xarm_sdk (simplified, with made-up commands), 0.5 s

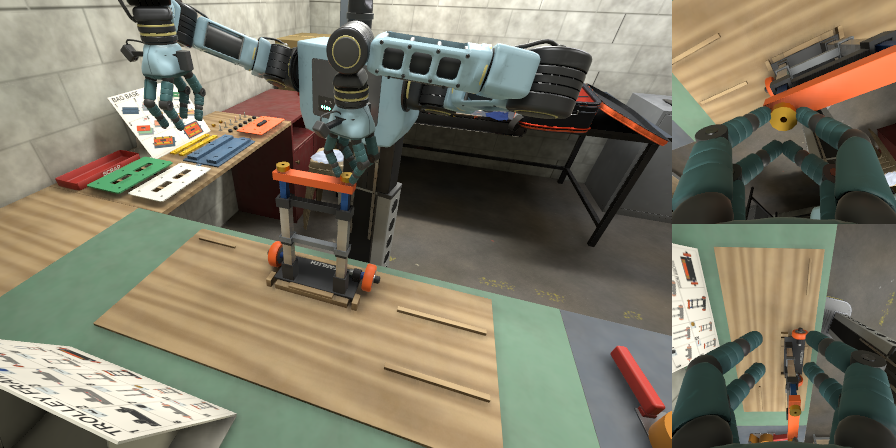R 464 -188 440, -2 0 -100, -97 -22 1, 40, tips 18 -28 131, 19 28 131, -19 28 131, -19 -28 131. L 348 146 363, -8 2 -100, -21 -98 0, 21, tips 19 18 131, 19 -19 131, -19 -8 127, -19 5 127. Base. Camera 876 408 652, -71 -39 -58, -50 86 3
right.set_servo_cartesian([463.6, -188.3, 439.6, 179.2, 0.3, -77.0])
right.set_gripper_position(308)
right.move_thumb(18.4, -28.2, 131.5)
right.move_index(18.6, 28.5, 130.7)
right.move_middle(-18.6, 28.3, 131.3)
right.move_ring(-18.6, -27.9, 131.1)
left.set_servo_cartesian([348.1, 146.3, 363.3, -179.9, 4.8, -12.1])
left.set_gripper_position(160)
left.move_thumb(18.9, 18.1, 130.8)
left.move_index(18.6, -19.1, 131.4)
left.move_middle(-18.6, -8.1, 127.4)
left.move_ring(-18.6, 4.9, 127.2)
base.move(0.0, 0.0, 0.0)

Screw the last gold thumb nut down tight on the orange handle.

right.set_servo_cartesian([463.4, -188.0, 439.7, 179.1, 0.2, -77.0])
right.set_gripper_position(306)
right.move_thumb(18.4, -28.1, 131.5)
right.move_index(18.6, 28.2, 130.7)
right.move_middle(-18.6, 28.8, 131.3)
right.move_ring(-18.6, -28.4, 131.0)
left.set_servo_cartesian([363.0, 160.5, 363.6, -180.1, 4.8, -84.7])
left.set_gripper_position(47)
left.move_thumb(18.6, 8.2, 127.3)
left.move_index(18.6, -2.5, 125.5)
left.move_middle(-18.6, -5.2, 125.5)
left.move_ring(-18.6, 1.9, 125.9)
base.move(0.1, 0.0, 0.0)
